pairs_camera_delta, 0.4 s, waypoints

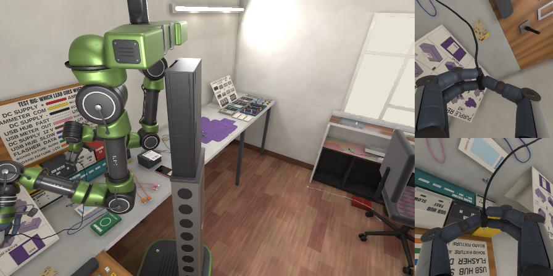R -675 122 1127, -38 83 42, 4 46 -88, 6, tips 0 -12 127, 12 11 130, -12 11 131. L -659 335 738, -26 86 44, 28 50 -82, 5, tips 0 6 127, 12 -17 129, -12 -15 131. Base. Camera 1757, 2 -86 -50

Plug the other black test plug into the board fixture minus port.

R: position x=-10 y=+93 z=+94 rotation rx=-0.4 ry=+21.5 rz=+0.2 grip=-6 thumb thumb_x=+0 thumb_y=+6 thumb_z=-3 index index_x=+0 index_y=-7 index_z=-4 middle middle_x=+0 middle_y=-6 middle_z=-3 | L: position x=-21 y=-13 z=+57 rotation rx=+1.0 ry=+23.3 rz=-3.1 grip=-5 thumb thumb_x=+0 thumb_y=-5 thumb_z=-3 index index_x=+0 index_y=+2 index_z=+0 middle middle_x=+0 middle_y=+6 middle_z=-3 | base forward=+0 left=+0 turn_left=+0.0
